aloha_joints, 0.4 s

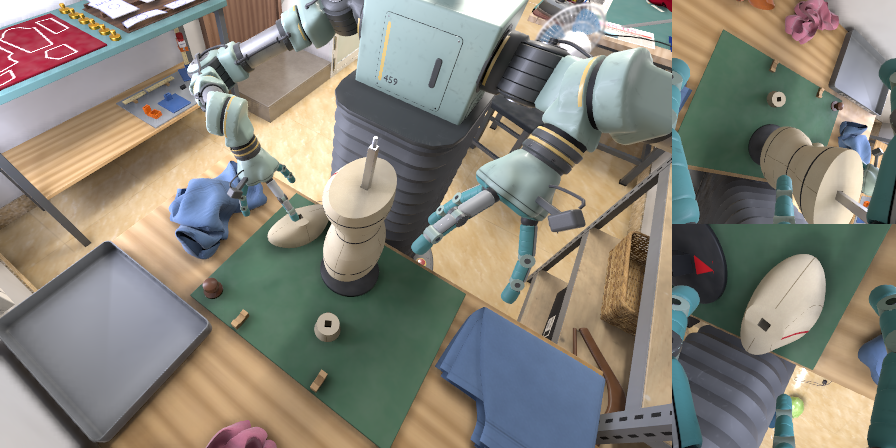R joints 51 45 -55 119 -134 111 -45, 398 -147 126, -9 35 -93, -28 -91 -31, 142, tips 0 -81 146, 71 41 146, -71 41 147. L joints 114 66 -87 133 -123 92 12, 465 254 388, 59 -19 -79, 67 -44 60, 142, tips 0 88 143, 76 -43 144, -76 -43 144. Torso joints 374. Base. Camera 758 234 767, -50 -29 -82, -57 82 6
[1.981, 1.159, -1.517, 2.316, -2.151, 1.607, 0.211, 1.00, 0.000, 0.088, 0.143, 0.076, -0.043, 0.144, -0.076, -0.043, 0.144, 0.892, 0.780, -0.958, 2.078, -2.333, 1.933, -0.794, 1.00, 0.000, -0.081, 0.146, 0.071, 0.041, 0.146, -0.071, 0.041, 0.147, 0.374, 0.000, 0.000, 0.000]

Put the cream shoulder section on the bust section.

[1.699, 1.479, -1.515, 2.190, -1.926, 1.026, -0.047, 1.00, 0.000, 0.088, 0.144, 0.076, -0.044, 0.144, -0.076, -0.043, 0.144, 1.069, 0.617, -1.238, 2.004, -2.500, 2.132, -0.741, 1.00, 0.000, -0.082, 0.146, 0.071, 0.041, 0.146, -0.071, 0.041, 0.146, 0.374, 0.000, 0.000, 0.000]
